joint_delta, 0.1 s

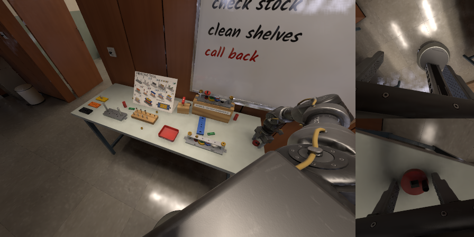R joints 57 78 -115 59 -35 19 14, 269 -758 15, 0 0 -100, -93 36 0, 61. L joints -27 139 29 104 -70 39 135, 466 429 474, 0 0 -100, 0 -100 0, 110. Torso joints 899. Base. Head -28 46. Camera 121 -38 746, 61 -33 -72, -47 -88 0

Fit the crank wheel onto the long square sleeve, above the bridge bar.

R500500500500500500500476 B500500500
